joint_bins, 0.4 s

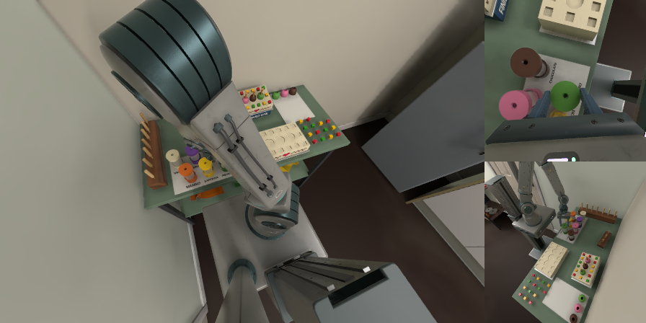R joints -58 22 -32 142 -21 25 118, 356 75 110, 10 -33 -94, -95 -32 1, 57. Torso joints 540. Base. Camera -15 127 734, 45 -17 -88, -35 -94 0

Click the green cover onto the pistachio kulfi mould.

126 121 125 128 126 134 128 167 128 128 128 128
